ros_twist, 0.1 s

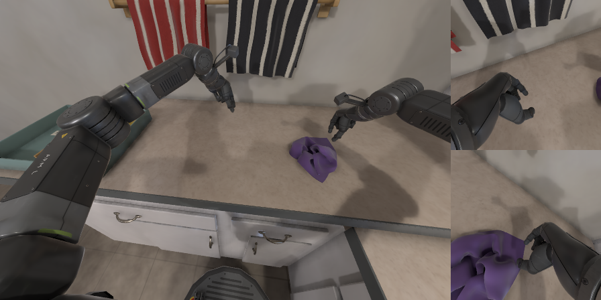R 606 -334 69, -1 4 -100, 100 -8 -1, 22, tips 15 21 124, 15 73 125, 6 44 74, -10 40 66, -21 40 59. L 646 60 136, -14 -43 -89, -99 1 14, 19, tips 15 -23 124, 15 -70 125, 7 -44 75, -10 -40 66, -21 -39 60. Base. Head 8 42. Camera 94 10 429, 71 10 -69, 14 -99 -1

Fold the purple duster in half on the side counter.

right_twist: {linear: {x: 0.029, y: -0.007, z: -0.010}, angular: {x: -0.11, y: 0.00, z: -0.56}}
right_gripper: {position: 0.021}
right_thumb: {thumb_x: 0.000, thumb_y: 0.000, thumb_z: 0.000}
right_index: {index_x: 0.000, index_y: 0.000, index_z: 0.000}
right_middle: {middle_x: 0.000, middle_y: 0.000, middle_z: 0.000}
right_ring: {ring_x: 0.000, ring_y: 0.000, ring_z: 0.000}
right_little: {little_x: 0.000, little_y: 0.000, little_z: 0.000}
left_twist: {linear: {x: 0.000, y: 0.000, z: 0.000}, angular: {x: 0.00, y: 0.00, z: 0.00}}
left_gripper: {position: 0.019}
left_thumb: {thumb_x: 0.000, thumb_y: 0.000, thumb_z: 0.000}
left_index: {index_x: 0.000, index_y: 0.000, index_z: 0.000}
left_middle: {middle_x: 0.000, middle_y: 0.000, middle_z: 0.000}
left_ring: {ring_x: 0.000, ring_y: 0.000, ring_z: 0.000}
left_little: {little_x: 0.000, little_y: 0.000, little_z: 0.000}
cmd_vel: {linear: {x: 0.000, y: 0.000}, angular: {z: 0.00}}
head: {pan: 0.00, tilt: 0.00}
